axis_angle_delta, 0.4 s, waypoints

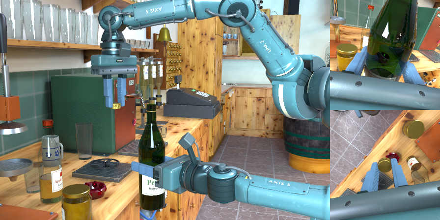R 497 -465 291, 0 1 -100, 100 5 0, 25. L 479 -348 155, 24 -97 0, -97 -24 1, 62. Camera 898 276 409, -60 -79 -16, -80 60 1

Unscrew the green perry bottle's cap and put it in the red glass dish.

right position: 1.3 -8.2 -12.9; rotation: -0.01 -0.01 -1.00 24.2; gripper: 0.0
left position: 0.0 0.0 0.1; rotation: -0.83 -0.53 -0.16 0.1; gripper: 5.2
